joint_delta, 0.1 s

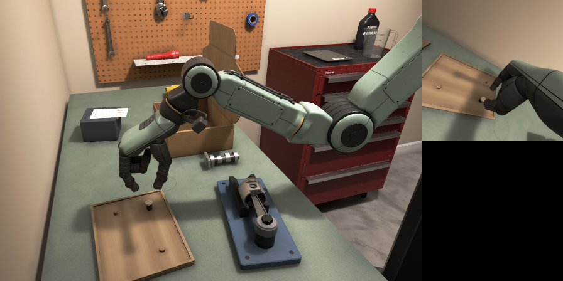R joints 8 33 84 1 -80 -2, 772 -77 82, 0 0 -100, 99 -11 0, 16, tips 20 32 148, 20 81 150, 8 53 90, -13 48 80. Torso joints 652. Base. Camera 778 496 490, -23 -85 -47, -97 25 1

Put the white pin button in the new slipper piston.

R500487485501535499500t501500500i500500500m500500500r500500500 B500500500
